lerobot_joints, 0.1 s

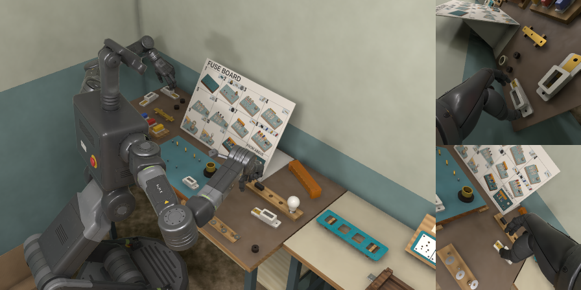R joints 89 104 -73 127 105 -61 -11, 339 -368 160, -1 0 -100, 83 56 -1, 39, tips 15 20 124, 23 74 125, 7 74 125, -10 40 66, -21 39 59. L joints 61 67 -42 58 110 -85 -99, 505 522 59, 25 4 -97, -19 98 -1, 73, tips 15 -3 125, 24 -90 125, 6 -91 125, -10 -40 66, -21 -39 60. Torso joints 226. Base. Camera -408 -1318 1272, 44 66 -62, 84 -55 1
{"right_j1.pos": 89.2, "right_j2.pos": 103.8, "right_j3.pos": -72.9, "right_j4.pos": 127.5, "right_j5.pos": 104.7, "right_j6.pos": -61.2, "right_j7.pos": -10.9, "right_grip.pos": 41, "right_thumb_x.pos": 14.9, "right_thumb_y.pos": 19.5, "right_thumb_z.pos": 124.4, "right_index_x.pos": 23.3, "right_index_y.pos": 73.9, "right_index_z.pos": 125.3, "right_middle_x.pos": 6.5, "right_middle_y.pos": 74.0, "right_middle_z.pos": 125.4, "right_ring_x.pos": -9.8, "right_ring_y.pos": 40.4, "right_ring_z.pos": 66.1, "right_little_x.pos": -21.0, "right_little_y.pos": 39.4, "right_little_z.pos": 59.4, "left_j1.pos": 60.7, "left_j2.pos": 66.8, "left_j3.pos": -42.4, "left_j4.pos": 57.7, "left_j5.pos": 109.6, "left_j6.pos": -84.6, "left_j7.pos": -99.5, "left_grip.pos": 76, "left_thumb_x.pos": 15.2, "left_thumb_y.pos": -2.6, "left_thumb_z.pos": 124.6, "left_index_x.pos": 24.2, "left_index_y.pos": -90.1, "left_index_z.pos": 125.4, "left_middle_x.pos": 6.2, "left_middle_y.pos": -90.8, "left_middle_z.pos": 125.3, "left_ring_x.pos": -10.0, "left_ring_y.pos": -40.3, "left_ring_z.pos": 66.0, "left_little_x.pos": -21.2, "left_little_y.pos": -39.0, "left_little_z.pos": 59.7, "t1.pos": 225.8, "forward.pos": 0.0, "left.pos": 0.0, "turn_left.pos": 0.0}

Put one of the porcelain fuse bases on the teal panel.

{"right_j1.pos": 87.1, "right_j2.pos": 105.0, "right_j3.pos": -69.6, "right_j4.pos": 128.8, "right_j5.pos": 92.9, "right_j6.pos": -61.5, "right_j7.pos": 11.1, "right_grip.pos": 41, "right_thumb_x.pos": 15.0, "right_thumb_y.pos": 19.0, "right_thumb_z.pos": 124.4, "right_index_x.pos": 23.3, "right_index_y.pos": 73.9, "right_index_z.pos": 125.3, "right_middle_x.pos": 6.6, "right_middle_y.pos": 74.1, "right_middle_z.pos": 125.4, "right_ring_x.pos": -9.9, "right_ring_y.pos": 40.1, "right_ring_z.pos": 65.7, "right_little_x.pos": -20.8, "right_little_y.pos": 39.4, "right_little_z.pos": 59.4, "left_j1.pos": 60.8, "left_j2.pos": 66.9, "left_j3.pos": -42.4, "left_j4.pos": 57.8, "left_j5.pos": 109.6, "left_j6.pos": -84.6, "left_j7.pos": -99.4, "left_grip.pos": 76, "left_thumb_x.pos": 15.3, "left_thumb_y.pos": -2.6, "left_thumb_z.pos": 124.6, "left_index_x.pos": 24.2, "left_index_y.pos": -90.3, "left_index_z.pos": 125.4, "left_middle_x.pos": 6.1, "left_middle_y.pos": -90.3, "left_middle_z.pos": 125.3, "left_ring_x.pos": -10.0, "left_ring_y.pos": -40.7, "left_ring_z.pos": 65.8, "left_little_x.pos": -20.9, "left_little_y.pos": -38.9, "left_little_z.pos": 59.8, "t1.pos": 225.8, "forward.pos": -0.1, "left.pos": 0.0, "turn_left.pos": 0.0}
